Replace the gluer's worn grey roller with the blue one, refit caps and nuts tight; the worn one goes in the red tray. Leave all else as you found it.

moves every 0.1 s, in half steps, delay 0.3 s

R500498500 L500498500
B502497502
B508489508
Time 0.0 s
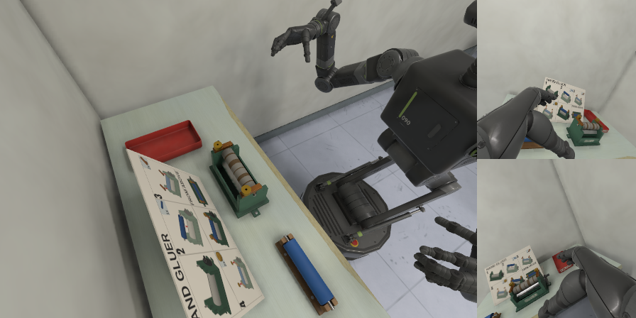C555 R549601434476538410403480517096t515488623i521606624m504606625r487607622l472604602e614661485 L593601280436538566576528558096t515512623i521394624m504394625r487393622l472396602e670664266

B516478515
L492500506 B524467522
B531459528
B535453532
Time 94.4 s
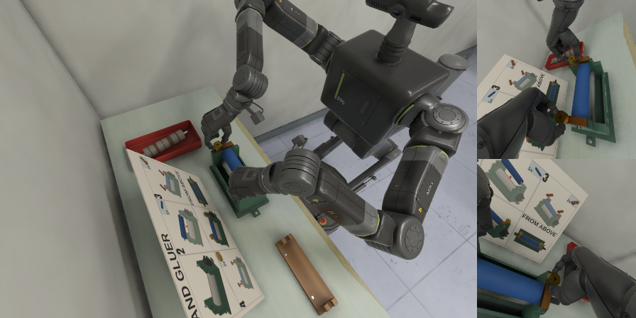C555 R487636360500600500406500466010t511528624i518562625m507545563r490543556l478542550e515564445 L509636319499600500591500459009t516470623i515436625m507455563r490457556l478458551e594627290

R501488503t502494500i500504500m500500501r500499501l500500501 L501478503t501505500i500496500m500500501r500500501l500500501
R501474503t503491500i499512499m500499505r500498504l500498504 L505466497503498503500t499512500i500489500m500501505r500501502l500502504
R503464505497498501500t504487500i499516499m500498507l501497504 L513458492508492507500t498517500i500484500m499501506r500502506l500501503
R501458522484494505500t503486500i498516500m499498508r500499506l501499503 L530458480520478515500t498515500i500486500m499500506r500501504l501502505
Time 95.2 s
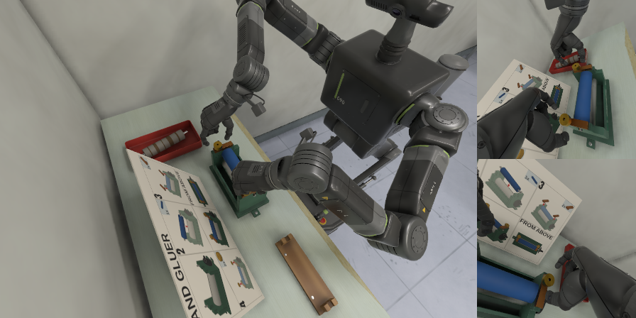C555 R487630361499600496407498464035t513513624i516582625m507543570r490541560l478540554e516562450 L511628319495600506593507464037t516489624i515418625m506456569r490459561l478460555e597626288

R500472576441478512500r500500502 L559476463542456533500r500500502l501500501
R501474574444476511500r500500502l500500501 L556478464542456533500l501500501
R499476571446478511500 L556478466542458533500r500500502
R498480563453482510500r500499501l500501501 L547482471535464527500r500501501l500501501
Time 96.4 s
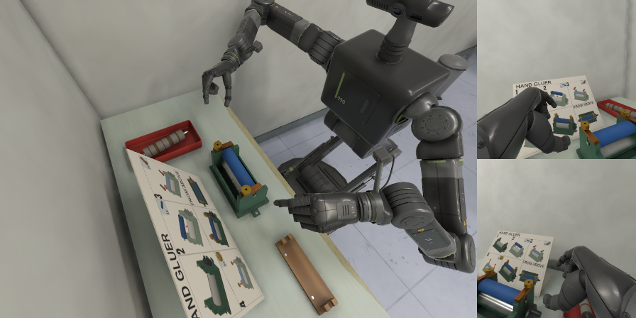C555 R486617389498566425424450458041t515508624i515586625m506543574r490540566l479539559e527596511 L533617305435566537575550543042t515493624i515415625m506456574r490460566l479461560e642649286

hold
hold
hold
hold
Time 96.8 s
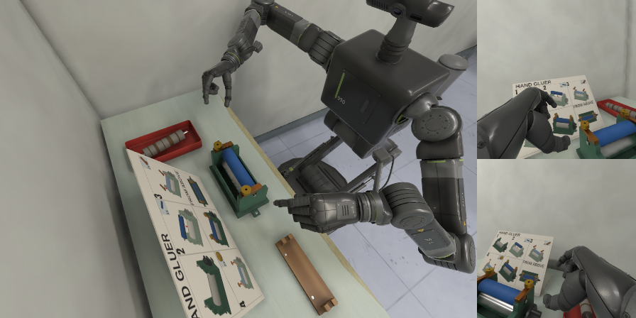C555 R486617388498566425424450458041t515508624i515586625m506543574r490540566l479539559e527596510 L533617305435566537575550542042t515493624i515415625m506456574r490460566l479461560e642649286

hold
hold
hold
hold
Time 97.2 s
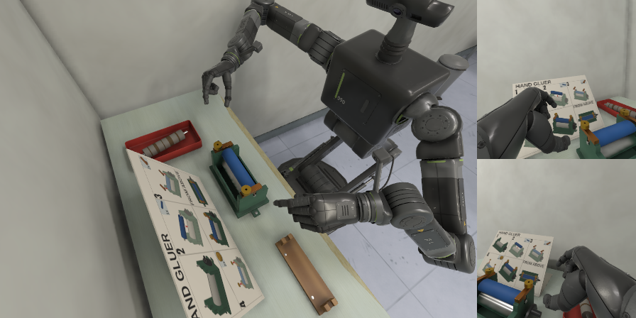C555 R486617388498566425424450458041t515508624i515586625m506543574r490540566l479539559e527596510 L533617305435566537576550542042t515493624i515415625m506456574r490460566l479461560e642649286

done
